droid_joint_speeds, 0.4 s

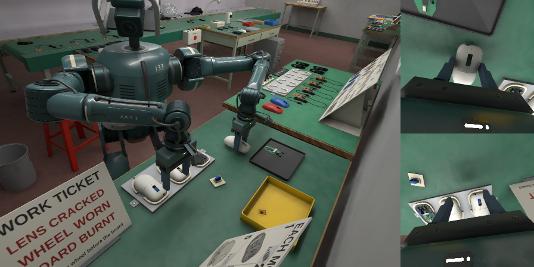R joints 105 14 -100 80 106 -87 41, 489 -23 105, -1 -1 -100, 41 -91 1, 70. L joints 114 75 -117 125 -87 83 -107, 357 313 38, 1 0 -100, 41 -91 0, 54. Torso joints 254. Base. Camera 931 -212 601, -71 41 -57, 46 88 7

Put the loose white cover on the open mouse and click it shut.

[0.00, 0.00, 0.00, 0.00, 0.00, 0.00, 0.00, 0.36, 0.08, -0.41, 0.28, 0.10, 0.32, 0.11, 0.49, 0.62, 0.000, 0.000, 0.000, 0.000]
